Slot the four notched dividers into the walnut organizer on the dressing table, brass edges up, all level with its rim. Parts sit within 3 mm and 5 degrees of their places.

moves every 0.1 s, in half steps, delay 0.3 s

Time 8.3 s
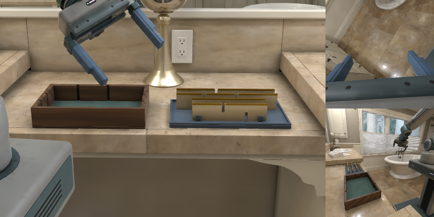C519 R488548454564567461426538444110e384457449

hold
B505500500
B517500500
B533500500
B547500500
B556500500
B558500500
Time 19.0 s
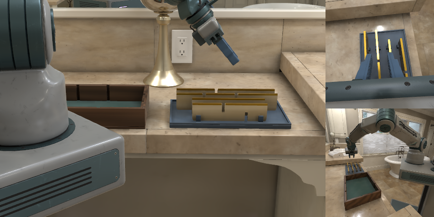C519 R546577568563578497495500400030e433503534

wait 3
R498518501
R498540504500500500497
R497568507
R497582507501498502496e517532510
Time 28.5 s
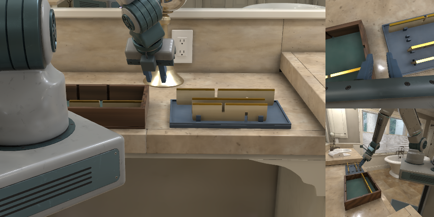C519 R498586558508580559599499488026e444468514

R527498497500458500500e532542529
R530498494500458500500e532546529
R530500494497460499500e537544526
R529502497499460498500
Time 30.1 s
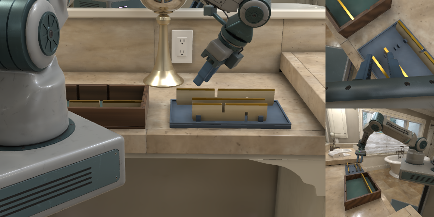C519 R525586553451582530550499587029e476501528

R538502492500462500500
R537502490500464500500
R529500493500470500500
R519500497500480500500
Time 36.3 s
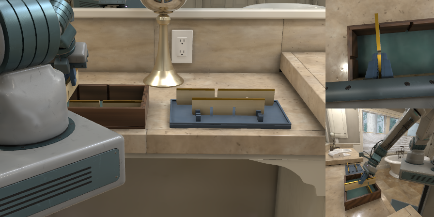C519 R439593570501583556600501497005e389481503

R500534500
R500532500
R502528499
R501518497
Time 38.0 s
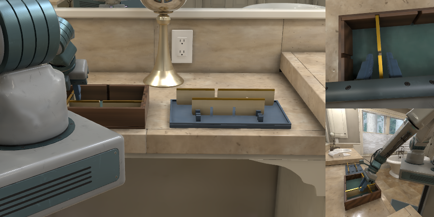C519 R439601570502583556600500497026e386486505

R574476510502536499503
R585490513502540499500
R592494511502538499500
R595496509502538499500e537502530
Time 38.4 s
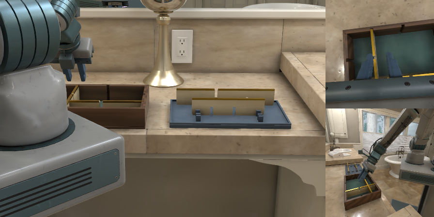C519 R447588571507582556599501487026e394476502

R593496510503538498500e544500530
R593496510503540498500e548498528
R592494508503540498500e552498528
R594494507502540499500e557496527
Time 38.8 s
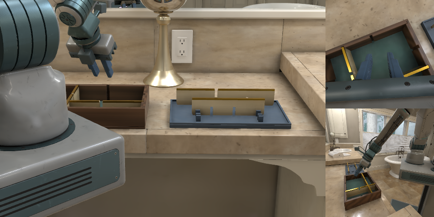C519 R466587573523582553592500460029e402476508

R594496507501538497500e567492525
R594496507501538497500
R592496508501540497500
R592496508501540497500
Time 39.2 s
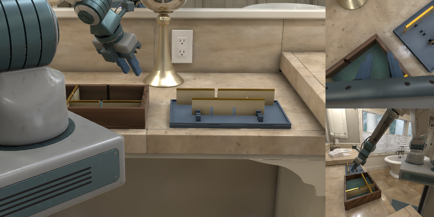C519 R485586575538581545577500436029e414475514

R589494508502536496500e592492511
R578494505503532498500e556510515
R567496503502530499500e532520519
R573496504501532497500e532526522
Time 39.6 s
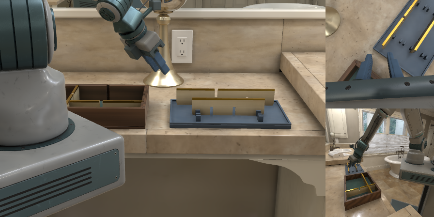C519 R504585577551580533556499417029e435472517

R584496504501536497500e538532525
R590496505501538497500e542538527
R588496506501538497500e542544530
R585496505501538497500e536552532
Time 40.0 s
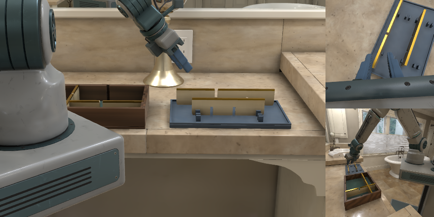C519 R519584578558578522536499407029e442477521

R581496506501536497500e531558532
R567494506501528497500e522552526
R548496504501520497500e516542520
R526498502e506526513
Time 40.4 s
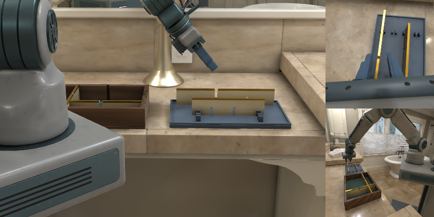C519 R537584579563578505509499400029e450487527

R512498499500504500500
R502498499
hold
hold
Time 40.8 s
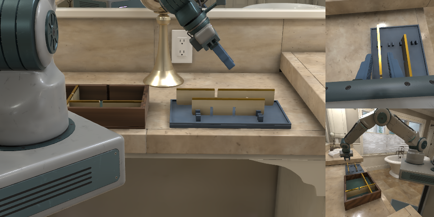C519 R546583580564577497497499400029e453493530

R498510501
R498526501502500499497e485526513
R497546502e477544520
R494558502502500499496e480552523
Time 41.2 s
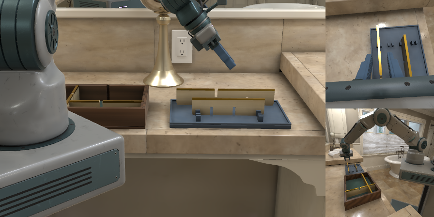C519 R546584580563577497496499400029e453493530

R497562502
R500560500
R498554501
R500542500
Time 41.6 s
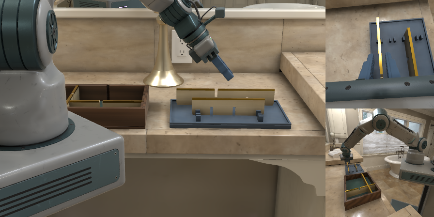C519 R545594580564577498496500400022e449502534

R500524500
R500510500500500500497
R500502500500500500497
R500500500500500500481
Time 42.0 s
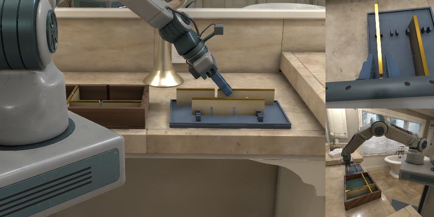C519 R545604580564577498496500400022e450509536

hold
hold
hold
hold
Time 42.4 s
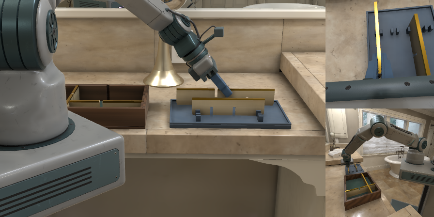C519 R545604580564577498496500400005e450509536

hold
R499478498
R499456498
R499424498
R496412498500498500500
R484424498500488500500
R472452502500476500500
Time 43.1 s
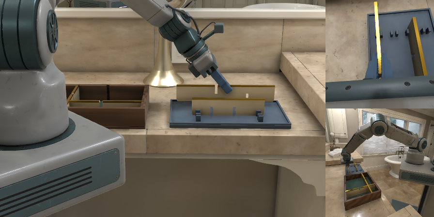C519 R545598580564577498496500400005e449503535

R468476502500466500500
R468488502500462500500
R465494502500460500500
R461500502500460500500
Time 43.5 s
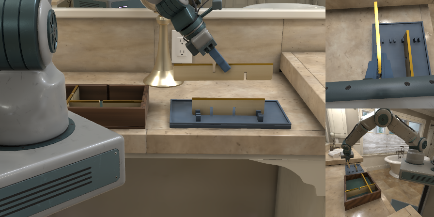C519 R541585580564577505508500400005e446490529

R461500502500460500500
R462500501500460500500
R467500501500464500500
R469500501500470500500
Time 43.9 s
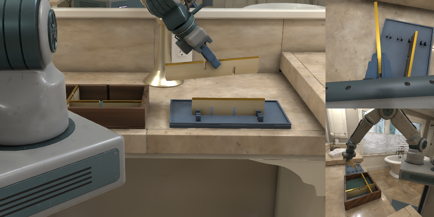C519 R534583581560576523535500406005e445481524

R471500500500472500500e508480483
R467500501498468501500e502482484
R460500501499462503500e495484489
R457498500500460500500
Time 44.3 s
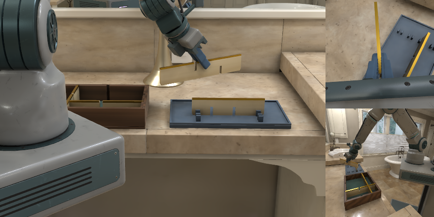C519 R527583581553576537557500418005e448475520

R458500499500460500500e477498498
R457500500500460500500e472506505
R457500500500460500500e467512508
R457500500500460500500e463518513
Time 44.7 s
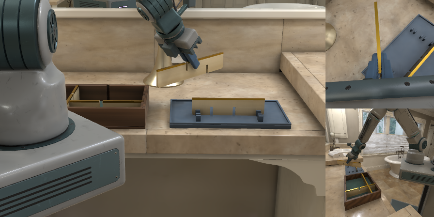C519 R519583581542576550576500435005e445473518

R456500498500458500500e461524517
R456498498500458500500e462528518
R457500497500460500500e463530517
R457500497500460500500
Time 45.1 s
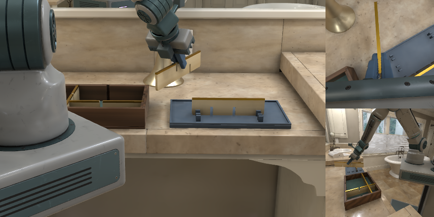C519 R510583581526576559592500460005e437476521

R456500498502460499500
R456500496502460499500
R456502496500460500500
R456500496500460500500
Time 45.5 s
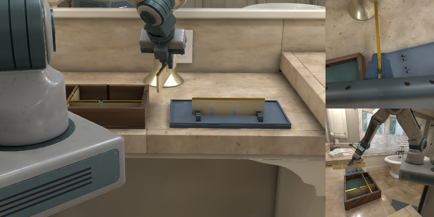C519 R501583581508576564599500488005e433480523

R456500496500460500500
R455500494500458500500e514498500
R455500494500458500500
R458500495501460502500
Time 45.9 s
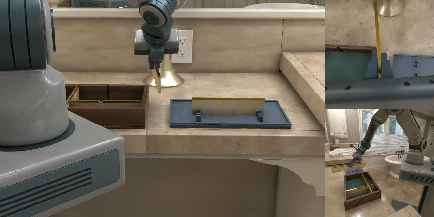C519 R492583580490576564599499516005e434480523

R457500493501460502500
R457502493500460500500e490522514
R457500493500460500500e484526516
R456502491500458500500
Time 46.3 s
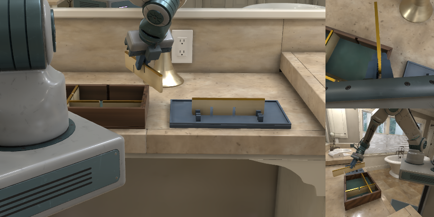C519 R483583579472576559590499544005e436481524

R458500492500460500500
R460500491500460500500
R458500492500460500500
R457502490500458500500
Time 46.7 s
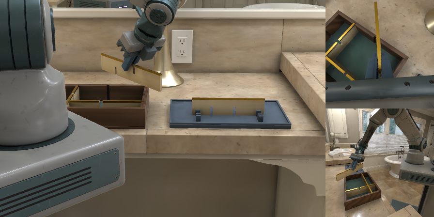C519 R474584577456576548573499568005e434485526

R459502489500460500500
R460502491500460500500
R463502491500460500500
R464504490498458501500
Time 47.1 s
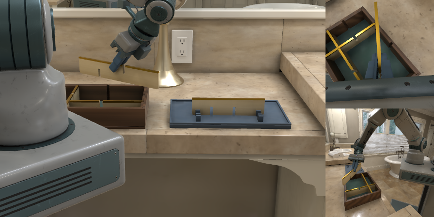C519 R465584575444576534551499586005e432487527

R469504490499460503500
R474504491501462502500
R477506491500466500500e499510506
R477516494500478500500
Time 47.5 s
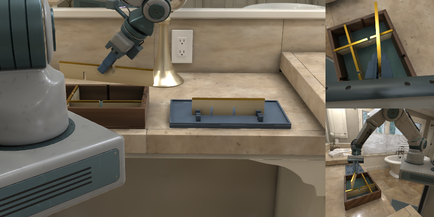C519 R457585573437576516524499597005e431490529

R476524497500490500500
R483520497
hold
hold
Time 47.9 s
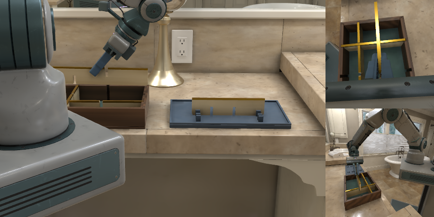C519 R452587571434575504504499600005e430493530

hold
hold
hold
R503508501
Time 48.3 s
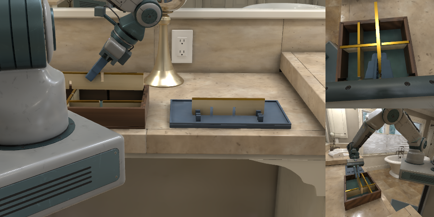C519 R451589571434575503504499600005e429493530

R504516502499500498500
R504522502
R501522502
R500526500
R500530500
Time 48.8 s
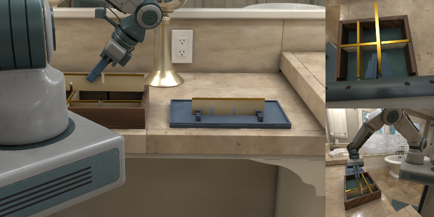C519 R451591572435576503504499600005e430495531

R500532500
R500534500
R500534500
R500532500
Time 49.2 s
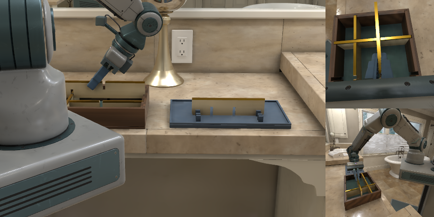C519 R452597572435576503504499600005e430499533

R502520499
hold
hold
R500500500
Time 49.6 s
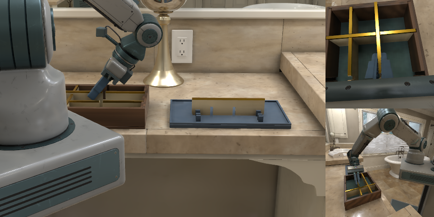C519 R451604572435576503504499600005e431504534

R500500500500500500521
hold
hold
hold
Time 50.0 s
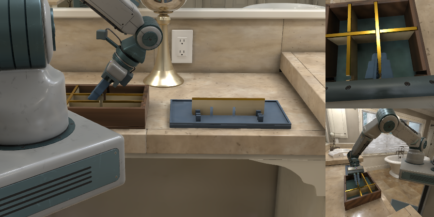C519 R452604572435576503504499600005e431504534

R500496500
R500480500
R502458499
R511434498500502500500e503454483
R519424497500506500500e507446478
